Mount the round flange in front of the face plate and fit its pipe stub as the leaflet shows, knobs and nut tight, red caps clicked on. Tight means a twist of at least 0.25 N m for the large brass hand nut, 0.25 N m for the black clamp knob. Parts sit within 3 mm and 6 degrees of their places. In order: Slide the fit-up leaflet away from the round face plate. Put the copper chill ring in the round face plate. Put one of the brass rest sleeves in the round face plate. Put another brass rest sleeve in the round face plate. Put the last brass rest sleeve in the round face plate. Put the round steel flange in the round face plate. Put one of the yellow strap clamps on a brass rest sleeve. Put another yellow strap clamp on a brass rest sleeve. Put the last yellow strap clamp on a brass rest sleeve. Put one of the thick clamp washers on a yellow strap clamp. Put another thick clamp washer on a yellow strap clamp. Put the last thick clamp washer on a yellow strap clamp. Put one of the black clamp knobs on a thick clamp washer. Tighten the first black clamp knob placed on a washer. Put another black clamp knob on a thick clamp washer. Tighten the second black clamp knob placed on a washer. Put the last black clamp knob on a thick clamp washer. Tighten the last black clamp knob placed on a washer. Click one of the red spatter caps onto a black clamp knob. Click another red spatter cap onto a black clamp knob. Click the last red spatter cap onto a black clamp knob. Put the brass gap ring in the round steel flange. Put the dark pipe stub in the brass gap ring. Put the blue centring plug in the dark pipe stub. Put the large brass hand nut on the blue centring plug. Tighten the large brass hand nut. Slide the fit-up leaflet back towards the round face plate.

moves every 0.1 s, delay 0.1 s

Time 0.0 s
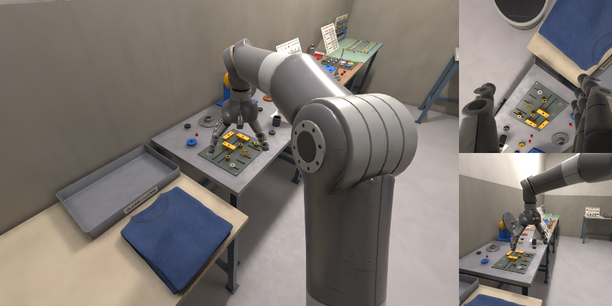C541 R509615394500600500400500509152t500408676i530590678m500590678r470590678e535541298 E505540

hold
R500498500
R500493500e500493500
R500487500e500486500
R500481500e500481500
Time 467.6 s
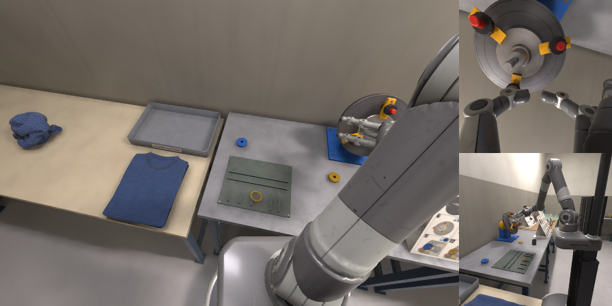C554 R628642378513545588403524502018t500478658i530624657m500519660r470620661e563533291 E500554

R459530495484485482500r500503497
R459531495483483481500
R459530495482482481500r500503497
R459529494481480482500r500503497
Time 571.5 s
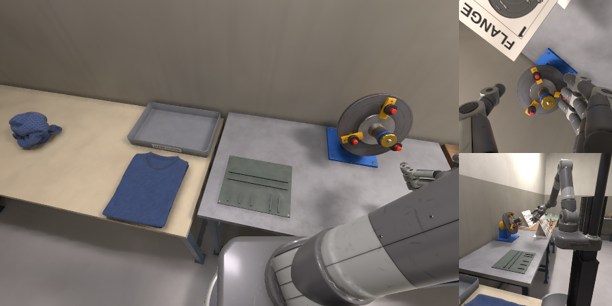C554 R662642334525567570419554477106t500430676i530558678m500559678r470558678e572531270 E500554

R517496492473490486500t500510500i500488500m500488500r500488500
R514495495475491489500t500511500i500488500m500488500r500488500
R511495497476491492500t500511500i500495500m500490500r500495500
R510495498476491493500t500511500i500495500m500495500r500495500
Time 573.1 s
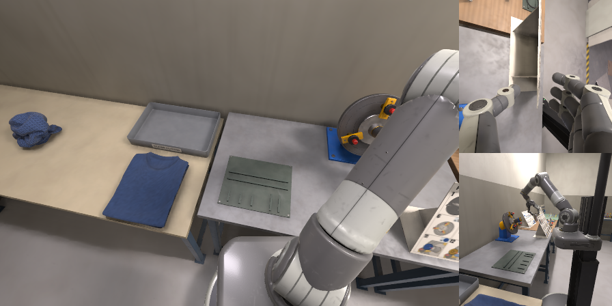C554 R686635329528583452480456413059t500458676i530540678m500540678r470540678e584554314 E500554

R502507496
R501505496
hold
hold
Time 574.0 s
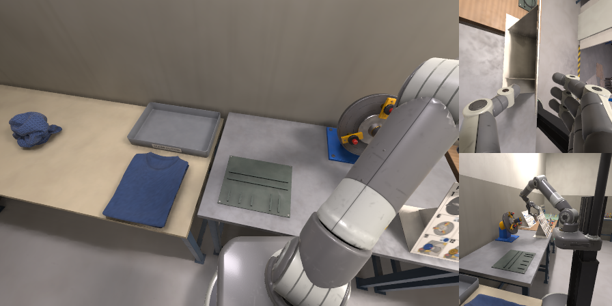C554 R688640326527580447482450415060t500458676i530540678m500541678r470540678e587557316 E500554

R504521484
R504518488
R503513492
R501506495
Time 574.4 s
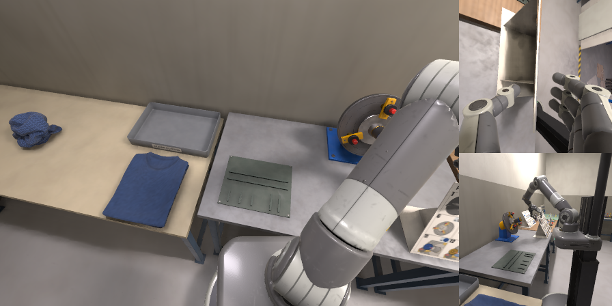C554 R690648321527580447482450415060t500458676i530540678m500541678r470540678e588558316 E500554

hold
R500499500
hold
Rt500504500i500496500m500496500r500496500
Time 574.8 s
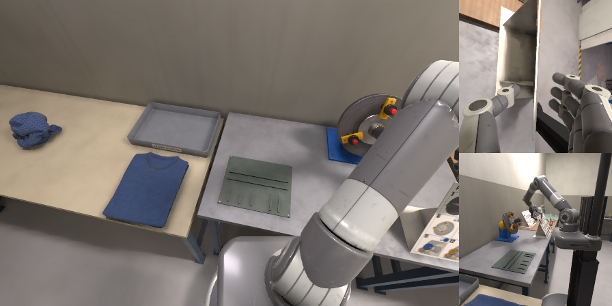C554 R690649319528580447483450415060t500458676i530540678m500541678r470540678e588558315 E500554

R500500500t500505500i500495500m500495500r500495500
Rt500505500i500495500m500495500r500495500
Rt500505500i500495500m500495500r500495500
Rt500505500i500495500m500495500r500495500
Rt500505500i500495500m500495500r500495500
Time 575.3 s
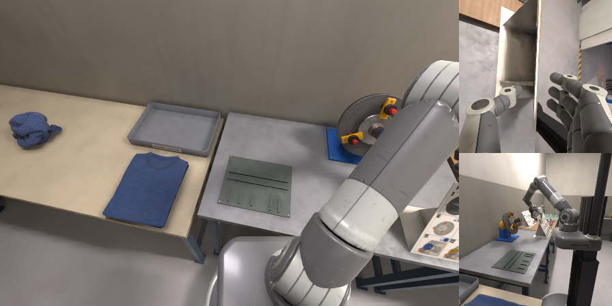C554 R690649320528580447483450415048t500463676i530534678m500534678r470534678e588558315 E500554

Rt500506500i500495500m500495500r500495500
Rt500506500i500495500m500495500r500495500
Rt500506500i500495500m500495500r500495500
Rt500505500i500495500m500495500r500495500
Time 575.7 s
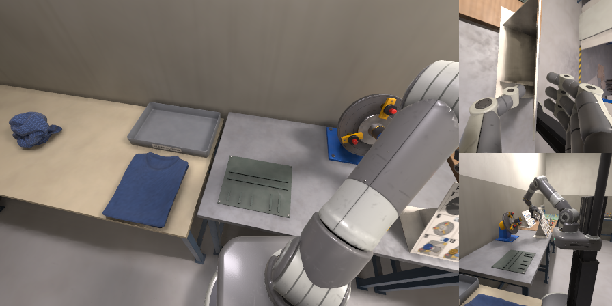C554 R690649320528580447483450415037t500469676i530529678m500529678r470529678e588558315 E500554

Rt500505500i500495500m500495500r500495500
Rt500505500i500495500m500495500r500495500
Rt500505500i500495500m500495500r500495500
Rt500505500i500495500m500495500r500495500
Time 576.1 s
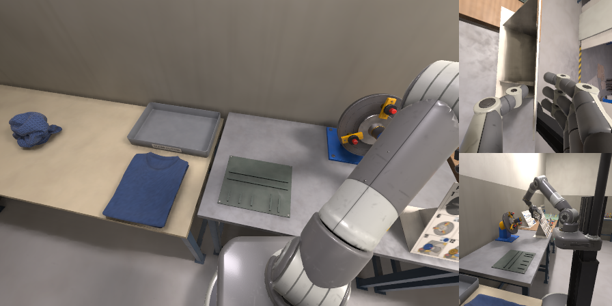C554 R690649320528580447483450415024t500475676i530522678m500522678r470522678e588558315 E500554

Rt500505500i500495500m500495500r500495500
Rt500505500i500495500m500495500r500495500
Rt500505500i500495500m500495500r500495500
Rt500505500i500495500m500495500r500495500
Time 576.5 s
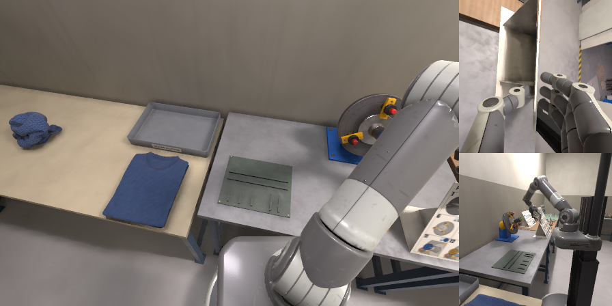C554 R690649320528580447483450415012t500481676i530516678m500517678r470516678e588558315 E500554

Rt500505500i500495500m500495500r500495500
Rt500505500i500495500m500495500r500495500
Rt500505500i500495500m500495500r500495500
Rt500505500i500495500m500495500r500495500
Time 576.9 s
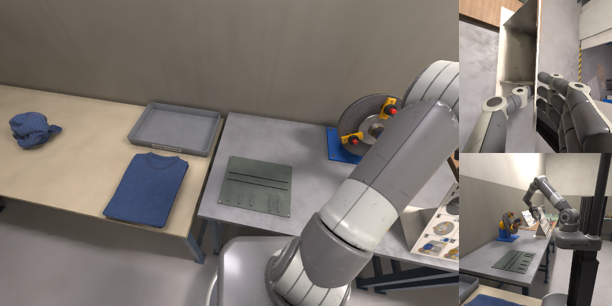C554 R690649319528580447483450415001t500486676i530511678m500511678r470511678e588558315 E500554

Rt500503498i500498499m500499499r500498499
Rt500506497i500497498m500497498r500497498
Rt500510495i500496497m500496497r500495497
Rt500509496
Rt500510496i500495498m500495498
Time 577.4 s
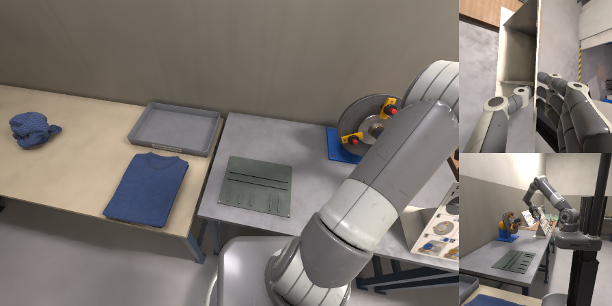C554 R690650319527580447483450415000t500488676i530510678m500510678r470510678e588558315 E500554

Rr500495498
hold
R498500500
R488499502e494493497
R476498505e486487496
R468498507e480485497
R465499508500499500500e478485498
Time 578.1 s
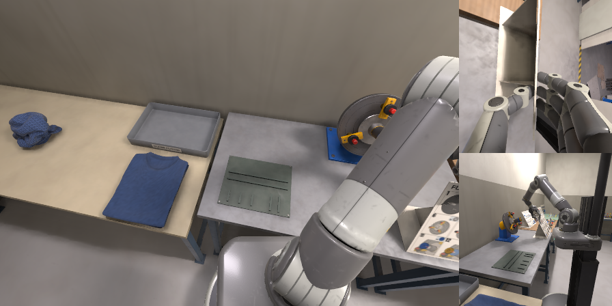C554 R683649321528580447483450415000t500488676i530510678m500510678r470510678e583553314 E500554

R464500508e478485497
R464499507
R464499507
R464500507
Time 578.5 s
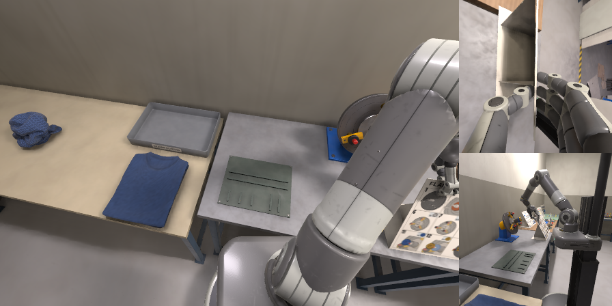C554 R667649324529580448484450415000t500488676i530509678m500510678r470510678e573547312 E500554

R466500507
R470500506499500501500
R478500505
R487501503500500500500
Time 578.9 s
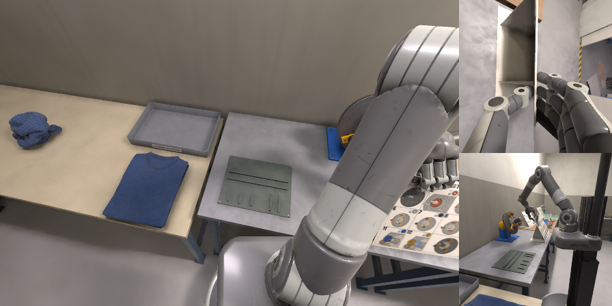C554 R653649327529580447484450415000t500488676i530509678m500510678r470510678e566543311 E500554

R494500501
R498500500
hold
hold
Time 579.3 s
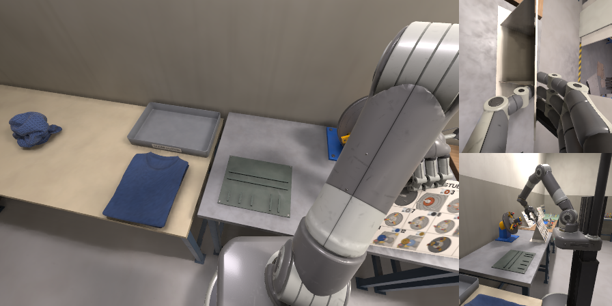C554 R651649327529580448484450415000t500488676i530509678m500510678r470510678e565543311 E500554

hold
Rt500507497i500497499m500496499r500495498
Rt500502499i500499500m500499500r500498499
Rt500499500i500501500m500501500r500501500
Rt500498500i500502500m500502500r500502500
Rt500497500i500503500m500503500r500503500
Rt500496500i500504500m500504500r500504500
Rt500488500i500512500m500512500r500511500
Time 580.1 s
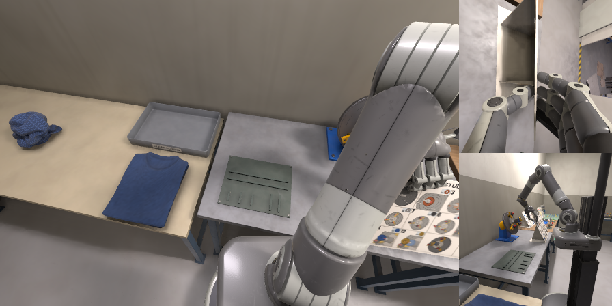C554 R651649328529580447484450415004t500485676i530512678m500512678r470513678e565543311 E500554

Rt500485500i500515500m500515500r500514500
Ri500513500
hold
hold
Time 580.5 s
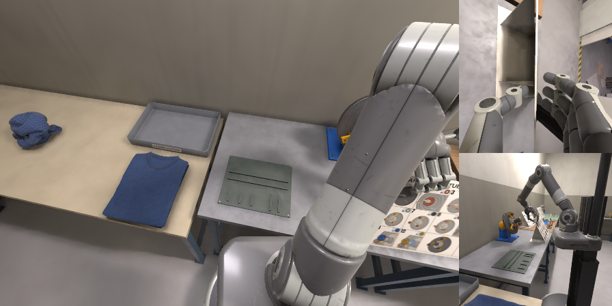C554 R651649327529580447484450415032t500472676i530526678m500527678r470526678e565543311 E500554

hold
R499498501
R497491506
R494482512
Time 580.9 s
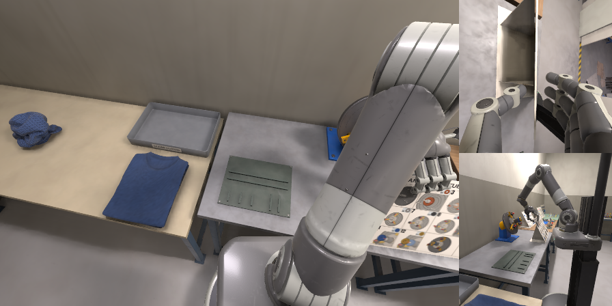C554 R650648329529580448484450415035t500470676i530528678m500528678r470528678e565543310 E500554

R491475516
R489472519
R489471520
R490471519e496498498
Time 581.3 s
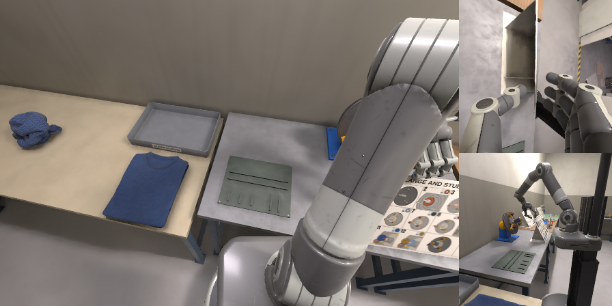C554 R646636337529580448484450415035t500470676i530528678m500528678r470528678e561541310 E500554

R491473517
R493477515
R495484511
R497490507
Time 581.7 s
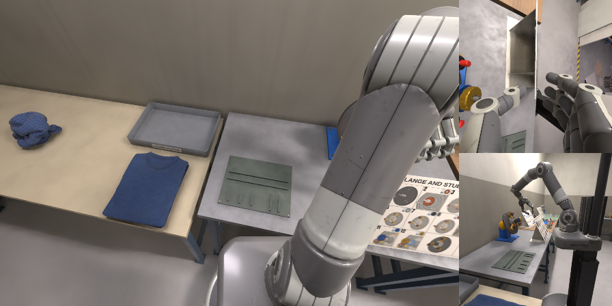C554 R643626343529580448484450415035t500470676i530528678m500528678r470528678e560540309 E500554

R499495503
hold
hold
hold
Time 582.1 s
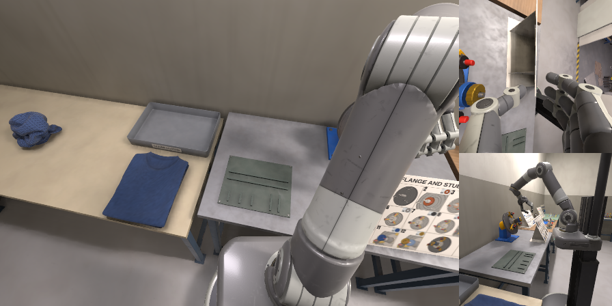C554 R642624344529580448484450415035t500470676i530528678m500528678r470528678e559541310 E500554

hold
hold
hold
hold
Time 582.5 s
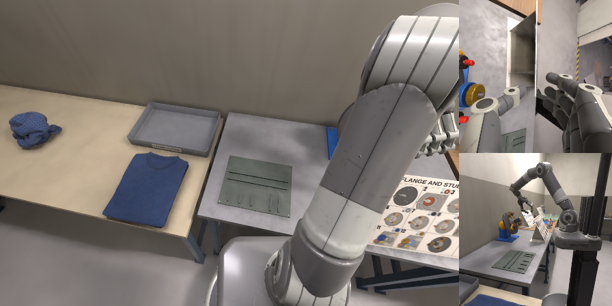C554 R642624344529580447484450415035t500470676i530528678m500528678r470528678e559541310 E500554

hold
hold
hold
hold
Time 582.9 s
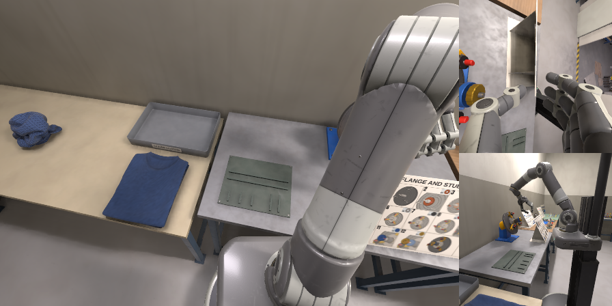C554 R642624344529580447484450415035t500470676i530528678m500528678r470528678e559541310 E500554

done
